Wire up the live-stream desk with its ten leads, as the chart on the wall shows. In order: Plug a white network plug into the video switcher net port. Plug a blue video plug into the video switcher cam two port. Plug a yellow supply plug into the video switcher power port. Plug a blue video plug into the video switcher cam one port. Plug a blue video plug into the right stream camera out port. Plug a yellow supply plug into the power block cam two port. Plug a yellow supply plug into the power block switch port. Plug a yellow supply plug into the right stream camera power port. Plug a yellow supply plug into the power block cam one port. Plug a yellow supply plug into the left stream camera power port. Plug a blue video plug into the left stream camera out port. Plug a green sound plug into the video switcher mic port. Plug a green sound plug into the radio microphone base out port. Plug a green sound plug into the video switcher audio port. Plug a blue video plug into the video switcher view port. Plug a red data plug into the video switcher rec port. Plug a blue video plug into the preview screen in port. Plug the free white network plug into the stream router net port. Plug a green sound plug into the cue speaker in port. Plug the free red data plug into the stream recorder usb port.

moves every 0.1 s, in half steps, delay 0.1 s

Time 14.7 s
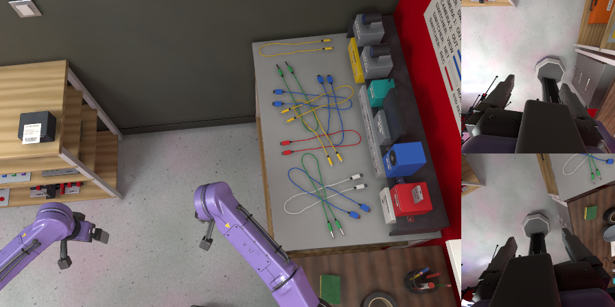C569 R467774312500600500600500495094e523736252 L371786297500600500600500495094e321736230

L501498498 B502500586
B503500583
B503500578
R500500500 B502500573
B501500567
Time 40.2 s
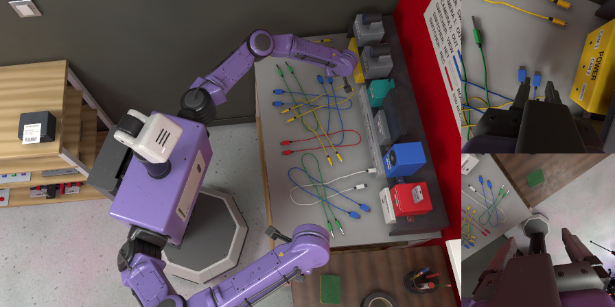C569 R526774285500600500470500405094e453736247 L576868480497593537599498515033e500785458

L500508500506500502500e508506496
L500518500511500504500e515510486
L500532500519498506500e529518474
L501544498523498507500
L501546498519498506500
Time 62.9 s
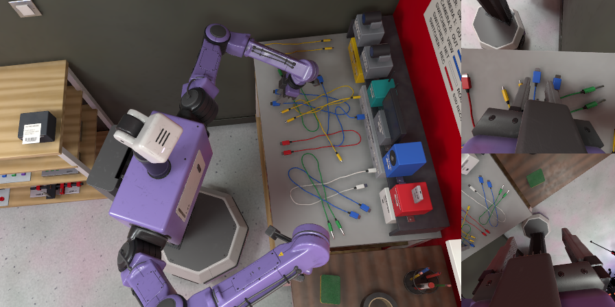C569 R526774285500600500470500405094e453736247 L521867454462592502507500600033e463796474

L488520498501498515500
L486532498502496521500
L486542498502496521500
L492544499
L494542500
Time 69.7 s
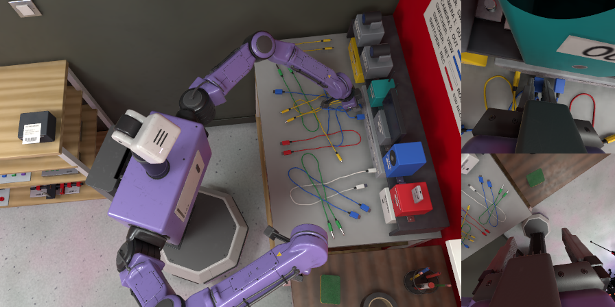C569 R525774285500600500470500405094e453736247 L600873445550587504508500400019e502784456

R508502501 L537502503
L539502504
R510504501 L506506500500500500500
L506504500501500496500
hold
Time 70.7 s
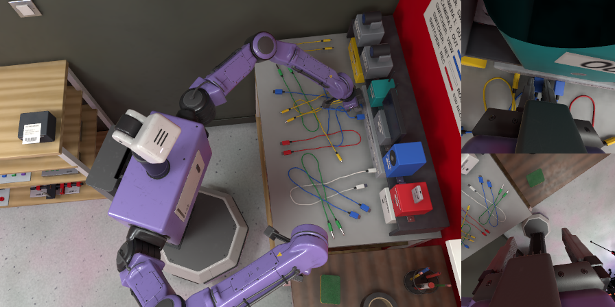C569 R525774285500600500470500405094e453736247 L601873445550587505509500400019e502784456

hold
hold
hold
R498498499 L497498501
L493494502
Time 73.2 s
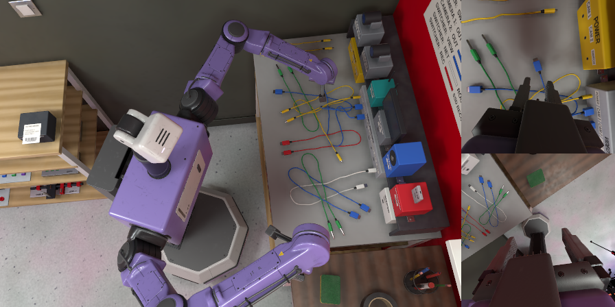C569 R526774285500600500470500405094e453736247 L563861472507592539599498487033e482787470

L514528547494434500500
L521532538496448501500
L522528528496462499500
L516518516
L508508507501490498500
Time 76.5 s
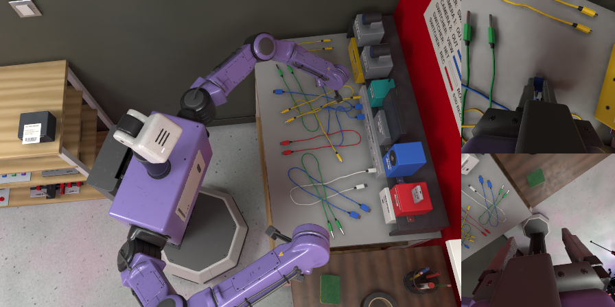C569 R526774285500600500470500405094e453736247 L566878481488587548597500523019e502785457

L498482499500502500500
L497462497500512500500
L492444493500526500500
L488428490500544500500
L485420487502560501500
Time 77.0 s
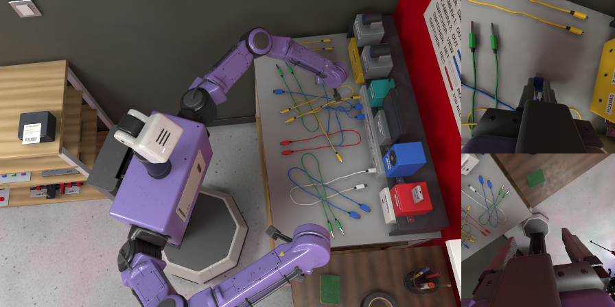C569 R526774285500600500470500405094e453736247 L565871480494587549599500512019e494783463

L490418484503570499500
L498416480503576499500
L511416480503578499500
L519416479503580499500
L529416480503580499500
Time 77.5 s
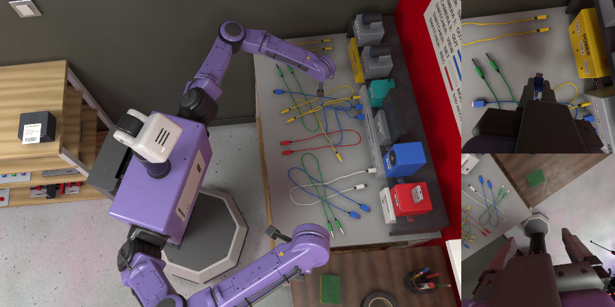C569 R526774285500600500470500405094e453736247 L565855476518587547594499466019e477789471

L536418480503580499500
L547426484503580499500
L557440485503580499500
L570460485503580499500
L575480482503578499500
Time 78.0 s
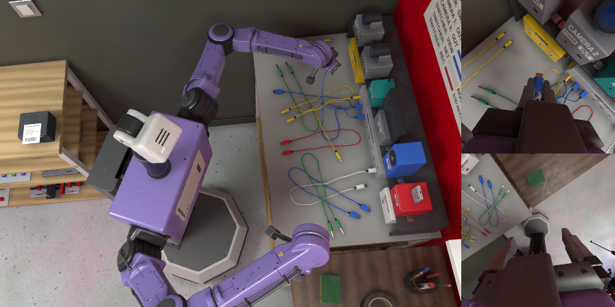C569 R526774285500600500470500405094e453736247 L575840472543586529556499417019e469795473

L578502481501576498500
L575518482501572498500
L569526486501558498500
L561528492501542498500
L547524496501524498500
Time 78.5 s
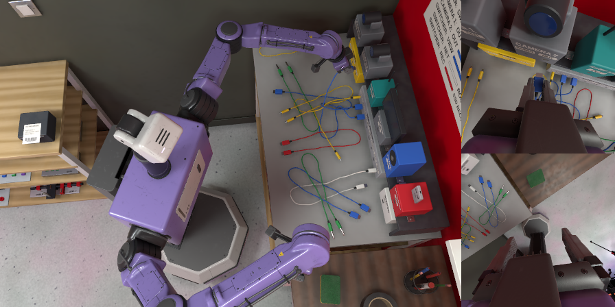C569 R526774285500600500470500405094e453736247 L590842469551586507513500401019e478788471

L532516500
L516508501
hold
hold
L500500500
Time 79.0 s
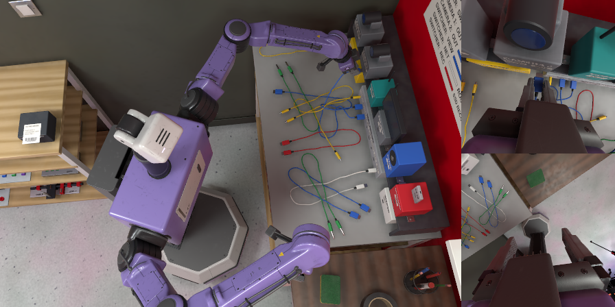C569 R526774285500600500470500405094e453736247 L594844469552585504509500400019e482785469

L500500500
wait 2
L500500500
L504500501
L508502501
L513502500
L515500499501500498500
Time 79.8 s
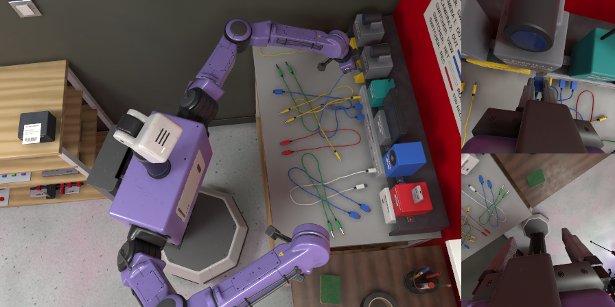C569 R526774285500600500470500405094e453736247 L595845469552585504509500400019e484785469

L515498499
L514498502
L514500502
R500500500 L518500502
L520500502
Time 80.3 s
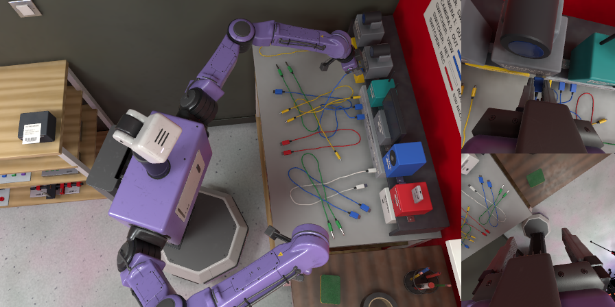C569 R525774285500600500470500405094e453736247 L597845469552585504508500400019e486783467

L525500502
L527500502
L530500503
L530500503
L504504501500500500500
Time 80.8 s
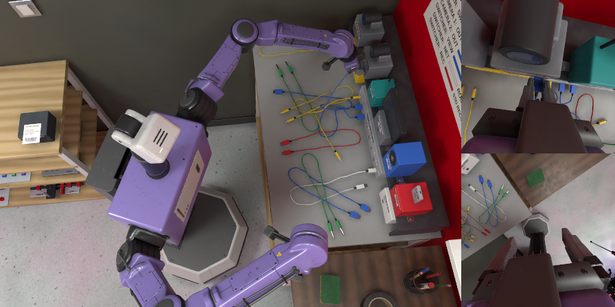C569 R525774285501600500470500405094e453736247 L599845469551586504508500400019e489781466

L506502502501500498500
hold
L506502500
hold
hold
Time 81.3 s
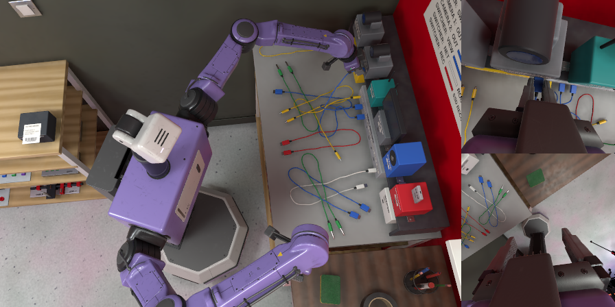C569 R525774285500600500470500405094e453736247 L599845469551586504508500400019e489781466

L504502501500500500500
hold
hold
hold
L504502501500500500511
hold
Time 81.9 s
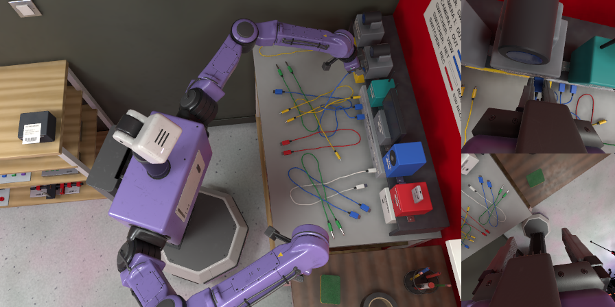C569 R525774285500600500470500405094e453736247 L599845469551586504508500400019e488782466

hold
L501502498
hold
L492492498501500498500
L485486500501500496500
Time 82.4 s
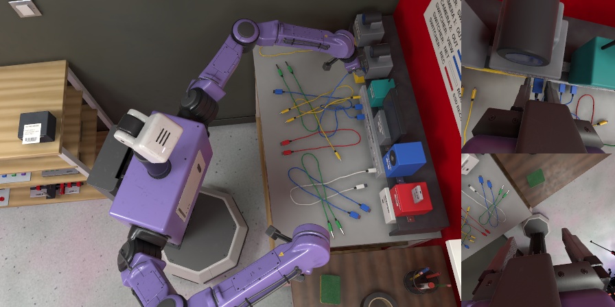C569 R526774285500600500470500405094e453736247 L599845469551586505508500400030e488782466

L467480498
L447476496501504498494
L430480488500514500500
L421488483499530502500
L419502476501548503500
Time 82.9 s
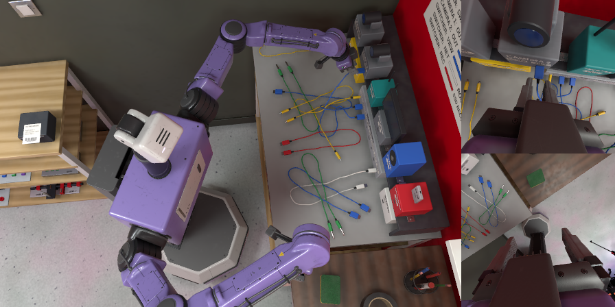C569 R526774285500600500470500405094e453736247 L589841468552585502502501400024e476790472

L423514471501564504500
L428522469501574504500
L433524468503578505500
L434524469503580505500
L437524467503580503500
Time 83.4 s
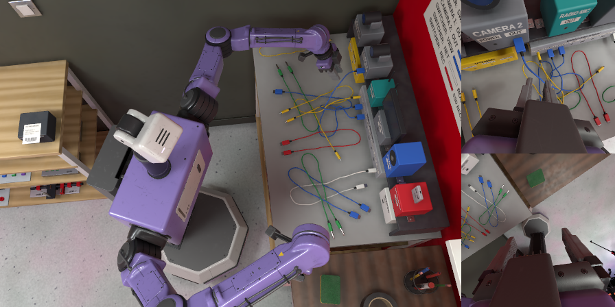C569 R526774285500600500470500405094e453736247 L575844463546587481460501408024e466799473

L441524468503580503500
L445524470503580503500
L446524472505580504500
L447524475505580504500e513500498
L447524475505580504500e513500498
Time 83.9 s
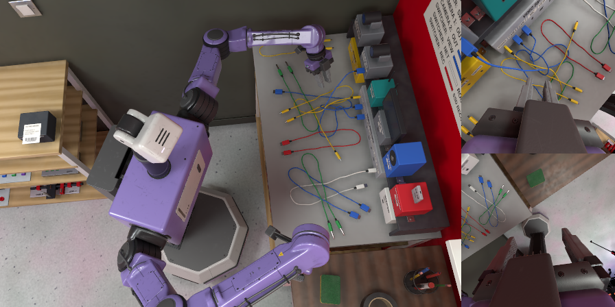C569 R526774285500600500470500405094e453736247 L562850457526589461414502449024e464801473

L445522474505578504500
L445522474506578502500
L445522476506578502500
L446524479506578502500
L445524480506578502500
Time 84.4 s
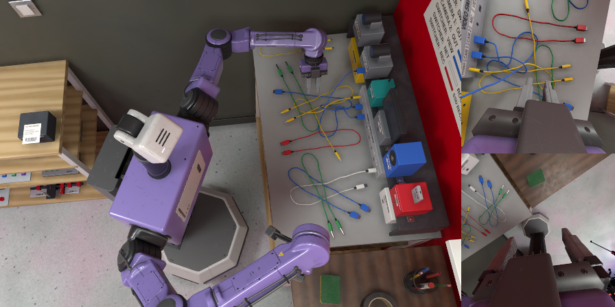C569 R526774285500600500470500405094e453736247 L551854452501590457400502502024e467800473

L447524481504578499500
L447522481504578499500
L447522481504578499500
L447522481504578499500e501504498
L447524483505578497500
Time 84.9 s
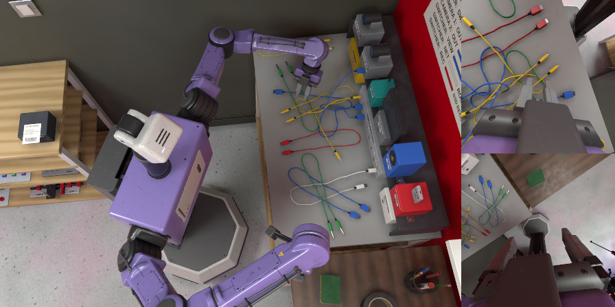C569 R526774285500600500470500405094e453736247 L540859448479592466416501555024e468799472

L449526484505578497500
L450532486505576497500
L454536485503572497500
L462534488503560499500
L471528491503544499500
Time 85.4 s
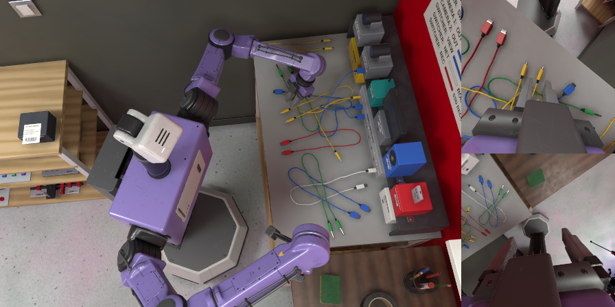C569 R526774285500600500470500405094e453736247 L530866445468593483455501589024e467801472

L484516497503526499500
hold
L498502499500504500500
hold
hold
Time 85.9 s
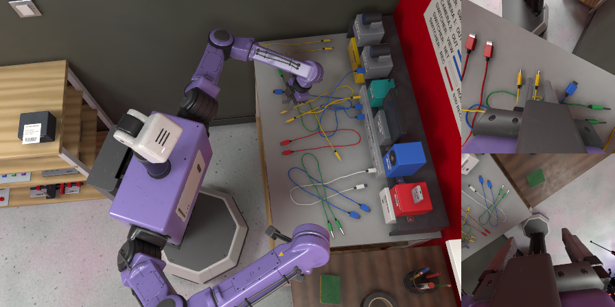C569 R526774285500600500470500405094e453736247 L528868444466593488466500594024e467801472

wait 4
L501500498
hold
hold
hold
L498508499496498507500
L498518499493498515500
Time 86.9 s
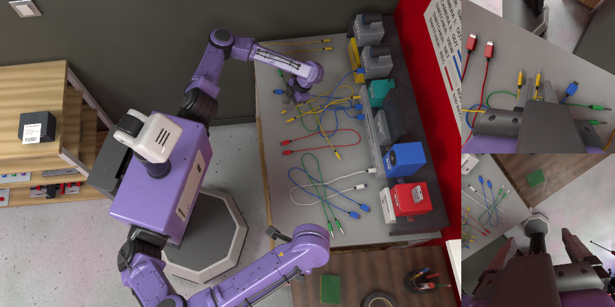C569 R526774285500600500470500405094e453736247 L528868444466593487466500594024e467801472

L496532499491496522500
L496540499492496525500
L496542501494496519500
L499538504
L499530504499498502500
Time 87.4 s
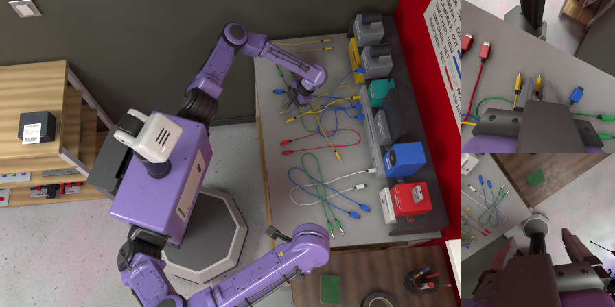C569 R526774285500600500470500405094e453736247 L528875444453586482464500593024e481788470

L499522502
hold
L502506501501500498476
hold
hold
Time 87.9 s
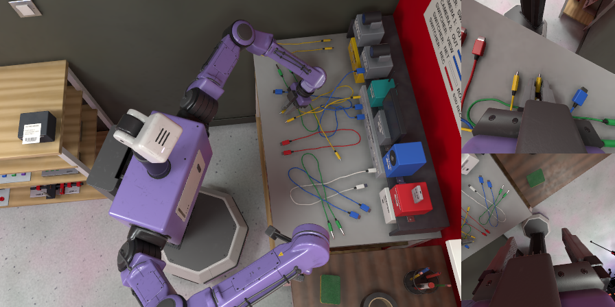C569 R526774285500600500470500405094e453736247 L527878444454587482463500593010e484785469

hold
L500498500
L500492500
L500480500500498500500
L499458502497490501500
L500434506497480501500
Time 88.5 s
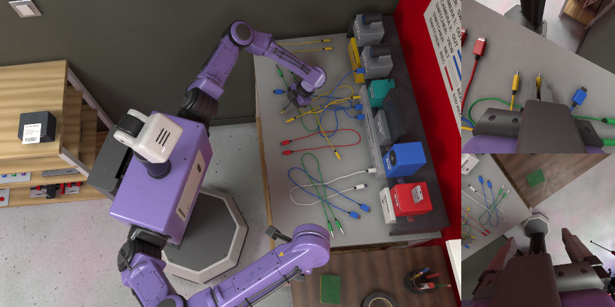C569 R526774285500600500470500405094e453736247 L528877444454587482463500593010e480790470

L499408516498464499500
L502390528498450499500
L511388537498436499500
L525396541497430501500
L543422543497428501500
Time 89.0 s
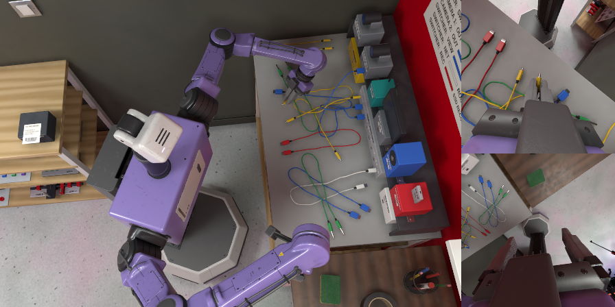C569 R526774285500600500470500405094e453736247 L529858448463587467436503577010e465800473

L556448543496426501500
L564472543496426499500
L568486545497426497500
L567494547499426496500
L567498547499424496500e499514497
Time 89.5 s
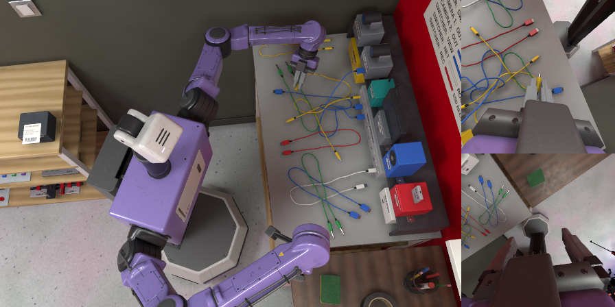C569 R526774285500600500470500405094e453736247 L541849457485586451407504535010e466799473

L567498547499424496500
L567498547499424496500
L568498549501424496500
L568498551501424496500
L568500551502424494500
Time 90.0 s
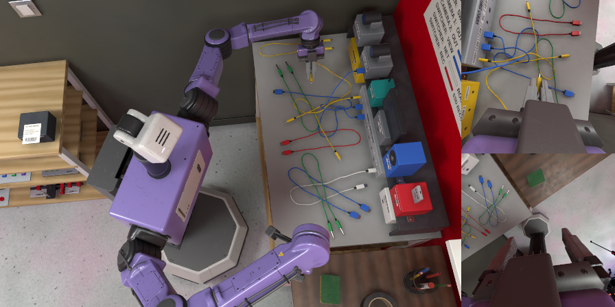C569 R526774285500600500470500405094e453736247 L554848467514586450402506483010e466801473

L568502551502424494500
L565512552502424494500
L563522554501424496500e501504498
L559538552503424497500e503502499
L557548552503426497500e507498498
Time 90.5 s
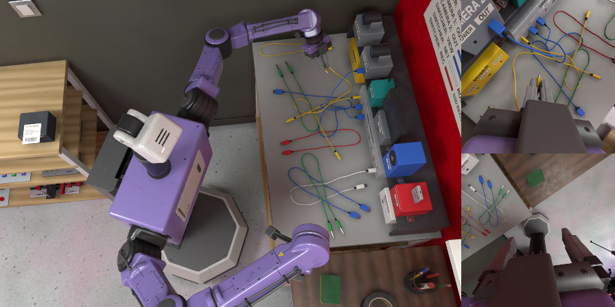C569 R526774285500600500470500405094e453736247 L568850478539585466425508435010e466801472

L555558551503426497500e515490499
L554560553504426495500
L553562552505424497500
L553562552505424497500
L551562550504428499500
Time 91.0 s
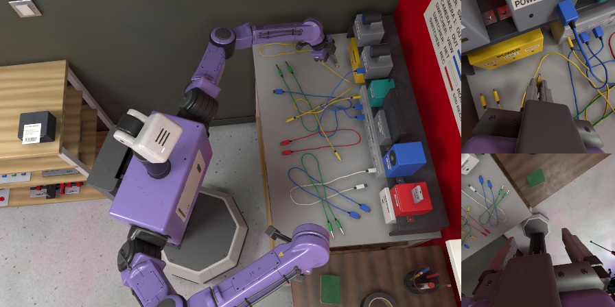C569 R526774285500600500470500405094e453736247 L579862488552585492468511406010e473796472

L549556549505434497500
L547544542505448497500
L544534533504464499500
L537524516
L526518504502492501500
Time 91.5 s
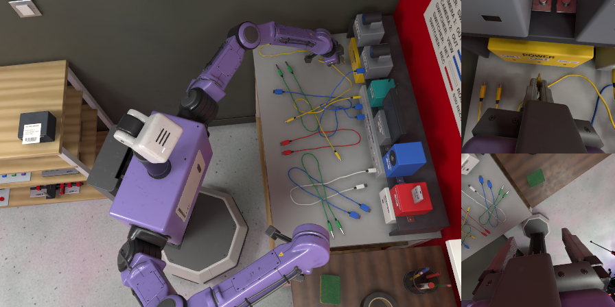C569 R526774285500600500470500405094e453736247 L589872497551584515507513401010e494783463

L515510500
hold
hold
hold
hold
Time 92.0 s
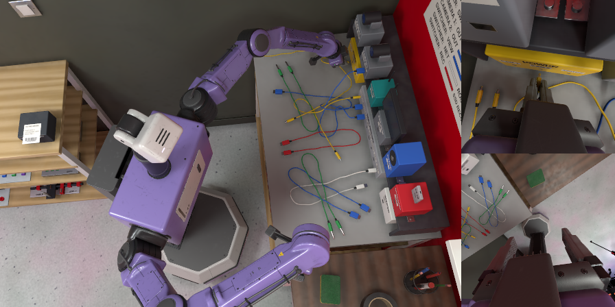C569 R526774285500600500470500405094e453736247 L592873497551584516509514401010e497784461

L503500499
L507500498501500498500
L511500499
L515498500
L515498500
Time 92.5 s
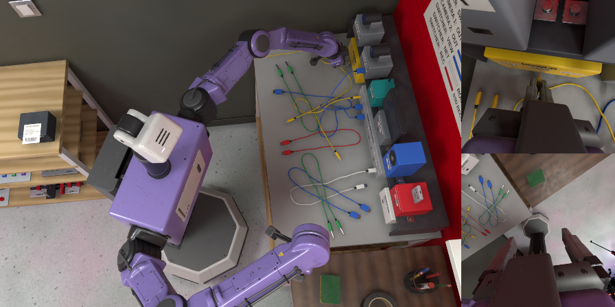C569 R526774285500600500470500405094e453736247 L593873497552584517509514401010e498785460

L516498501
L515500500
L516500503
L518500502
L520500502
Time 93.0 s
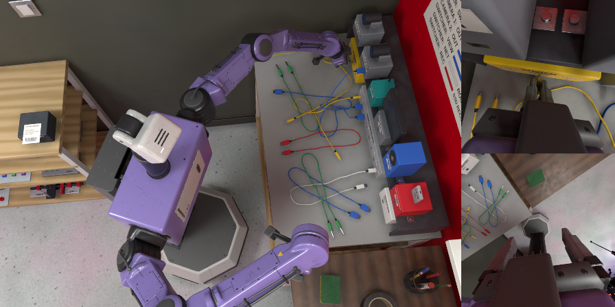C569 R525774285500600500470500405094e453736247 L595873498551585516508514401010e500787458

L525500502
L529500501
R506502502 L533500502
L537500503
L506506502500500500500 B500500500
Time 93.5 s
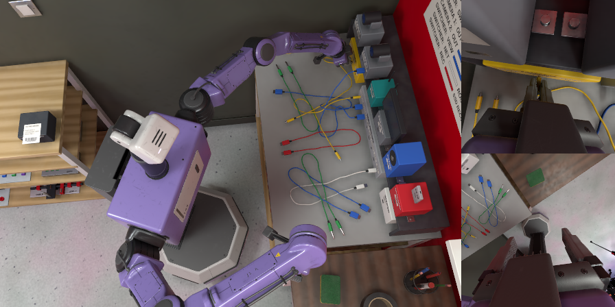C569 R524774285501600500470500405094e453736247 L595873498549586516508514401010e503789455

hold
hold
hold
hold
hold
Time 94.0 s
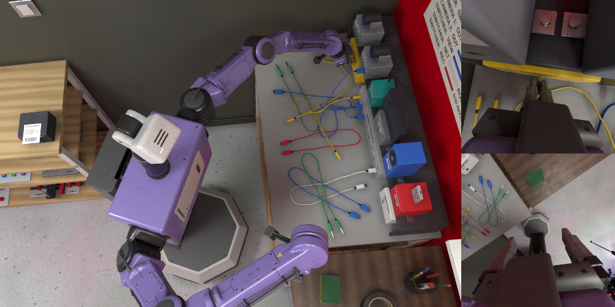C569 R525774285500600500470500405094e453736247 L595873498549586516508514401010e502788456

hold
L510506501499500496500
L514506502499500491500
L518506502
L522504503
L526504504501498498500
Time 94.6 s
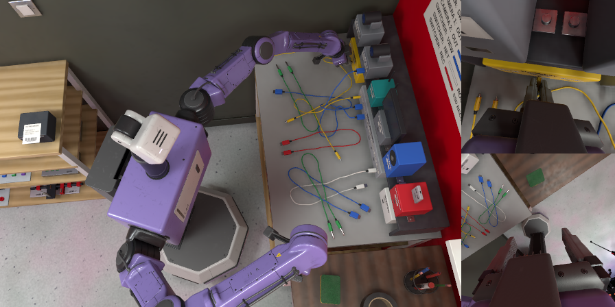C569 R525774285501600500470500405094e453736247 L595873498551585515508513401010e501789457

L530504505
L532504504
L534504505
L538502506
L544502506
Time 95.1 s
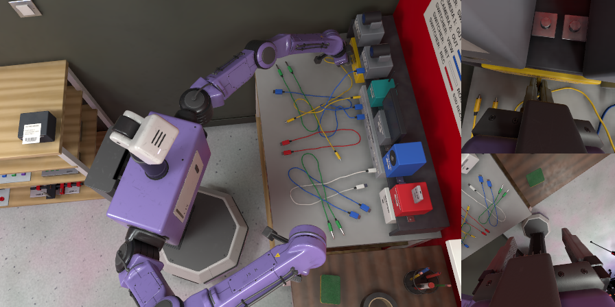C569 R524774285501600500470501405094e453736247 L596873498549586515507513401010e504792454

L549502505
L549502505
L510512503499500502500 B500500500
hold
hold
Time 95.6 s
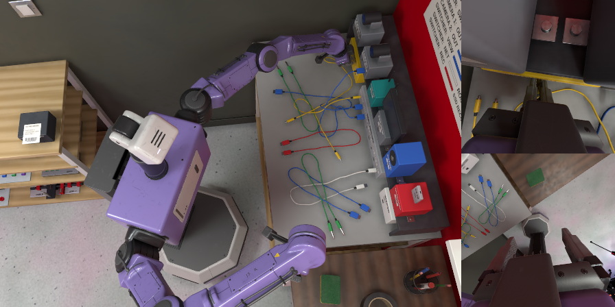C569 R524774285501600500470500405094e453736247 L597874498548587515508512401010e505792453

hold
hold
L510510501
L508510502
L506510502
R509502505 L504508501
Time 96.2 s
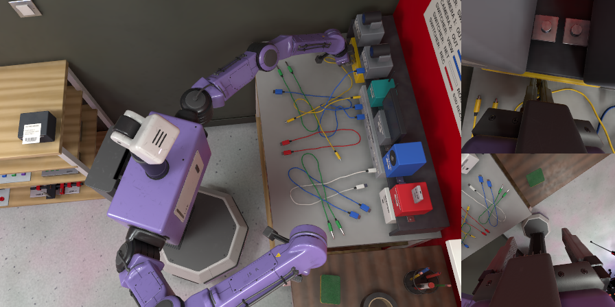C569 R525774285500600500470500405094e453736247 L597874498548587515508512401010e505792453

L503508499
L503506499
L501506498
L499504497500502500500
L497502497498502499511
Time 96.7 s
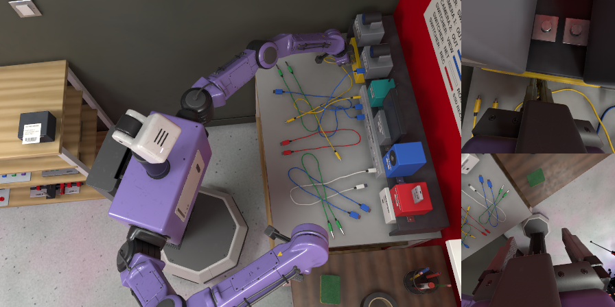C569 R525774285500600500470500405094e453736247 L597874498548587515508513401010e504790454

L497500497
hold
hold
hold
L492494499
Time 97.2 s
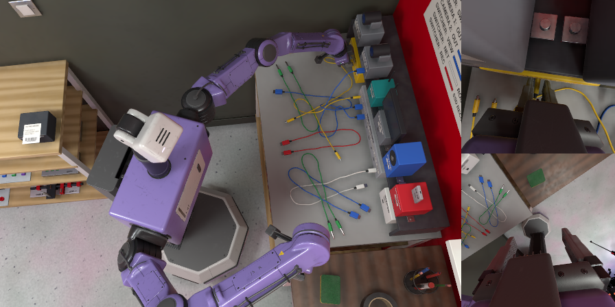C569 R526774286500600500470500405094e453736247 L597874498548587513507512401021e503790455

L485486500
L466472500
L448458498500500500503
L437444494e393476573
L435434488e366532577
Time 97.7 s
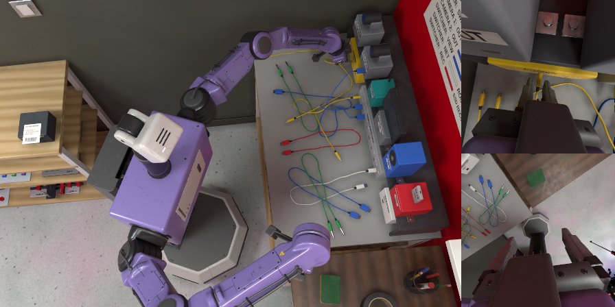C569 R526774286500600500470500405094e453736247 L591869498548587514507512401024e493782464

L436428471497506501500
L436420457497512501500
L428422435499520502500
R501500498 L420432414499526502500
L424448390501534504500e415566498
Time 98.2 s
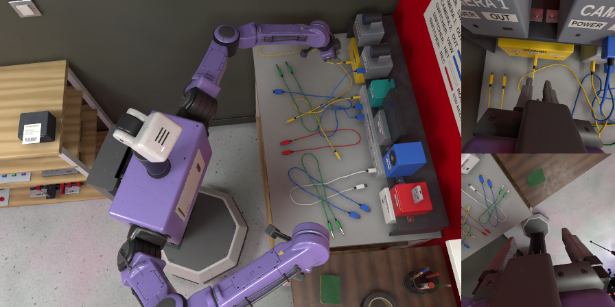C569 R526774286500600500470500405094e453736247 L579856491548587509501510400024e470798472

L440464372498542506500
L464480356498548506500
L484492346496552507500
L497500337495556509500e524480503
L503502333497556510500e543470503
